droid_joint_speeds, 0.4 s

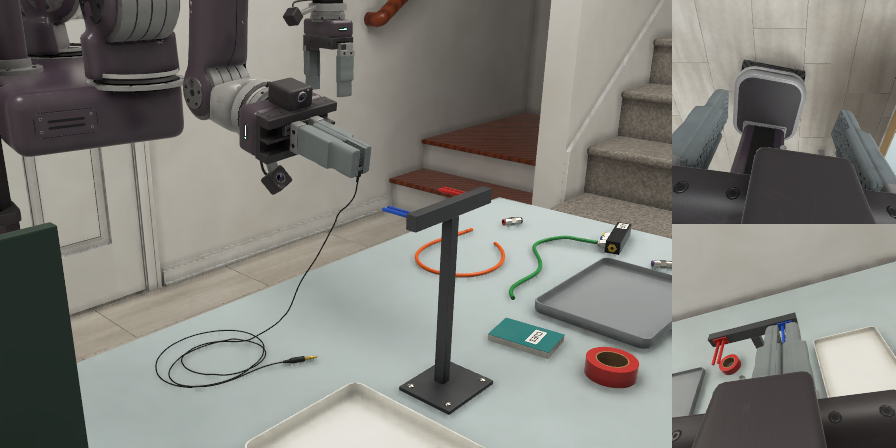R joints 80 6 66 115 0 -86 5, 129 -583 242, 17 -97 -19, -99 -15 -8, 5. L joints -25 39 12 79 0 50 25, 492 -14 210, 0 0 -100, 0 -100 0, 94. Torso joints 760. Camera -272 -1125 413, 54 77 -34, 82 -58 0

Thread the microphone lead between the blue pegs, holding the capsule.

[-0.03, 0.23, 0.14, -0.30, 0.02, -0.25, -0.18, 0.94, 0.00, 0.00, 0.00, 0.00, 0.00, 0.00, 0.00, 0.00, 0.000]
